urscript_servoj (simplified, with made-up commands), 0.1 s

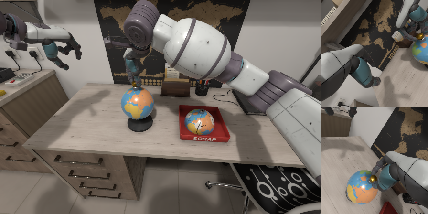R joints 113 30 -63 105 55 -93 54, 781 0 254, -1 -1 -100, 98 20 -1, 6, tips 11 39 153, 32 76 155, 9 55 86. L joints 96 48 -33 107 61 -72 -2, 839 243 341, 43 1 -90, -71 62 -33, 27, tips 21 -25 153, 22 -91 155, 8 -54 93. Torso joints 317. Base. Camera 253 -16 528, 76 -14 -63, -18 -98 0
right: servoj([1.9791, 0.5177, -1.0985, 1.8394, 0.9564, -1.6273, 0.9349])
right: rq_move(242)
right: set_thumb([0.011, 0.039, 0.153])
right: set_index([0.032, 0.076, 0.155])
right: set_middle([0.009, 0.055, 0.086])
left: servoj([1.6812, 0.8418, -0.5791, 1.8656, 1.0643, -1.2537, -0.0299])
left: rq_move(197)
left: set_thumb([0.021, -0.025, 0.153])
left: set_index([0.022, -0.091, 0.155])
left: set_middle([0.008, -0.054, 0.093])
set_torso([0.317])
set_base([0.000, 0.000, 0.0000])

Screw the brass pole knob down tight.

right: servoj([1.9801, 0.5174, -1.0984, 1.8407, 0.9568, -1.6294, 0.9362])
right: rq_move(255)
right: set_thumb([0.023, 0.047, 0.150])
right: set_index([0.026, 0.067, 0.152])
left: servoj([1.6810, 0.8424, -0.5787, 1.8667, 1.0645, -1.2538, -0.0294])
left: rq_move(198)
left: set_thumb([0.022, -0.025, 0.153])
left: set_index([0.022, -0.090, 0.155])
set_base([0.000, 0.000, 0.0002])
